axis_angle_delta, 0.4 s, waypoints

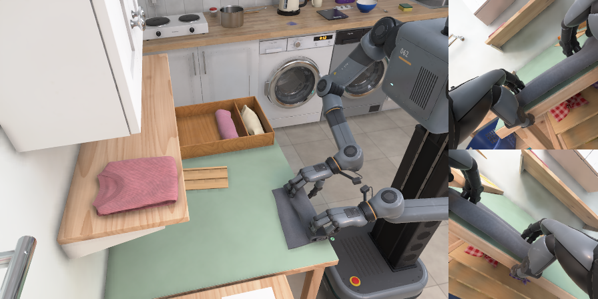R 442 26 834, 42 3 -91, 91 -1 42, 62, tips 17 9 124, 27 87 125, 6 87 125, -13 40 67. L 437 190 835, 48 -4 -87, -87 0 -48, 56, tips 17 -12 124, 27 -83 125, 6 -86 124, -13 -41 66. Base. Camera 823 735 1699, -12 -76 -64, -98 19 -5

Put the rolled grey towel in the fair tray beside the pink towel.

right position: -0.8 0.0 0.0; rotation: 0.05 -1.00 0.00 4.1; gripper: 5.4; thumb: 0.0 0.3 0.0; index: 0.0 -0.5 0.0; middle: 0.0 -0.5 0.0; ring: 0.0 0.0 0.0
left position: -0.6 0.0 -0.1; rotation: -0.03 -1.00 0.02 4.3; gripper: 4.7; thumb: 0.0 -0.3 0.0; index: 0.0 0.6 0.0; middle: 0.0 0.5 0.0; ring: 0.0 0.0 0.0
base: 0.0 0.0 0.0
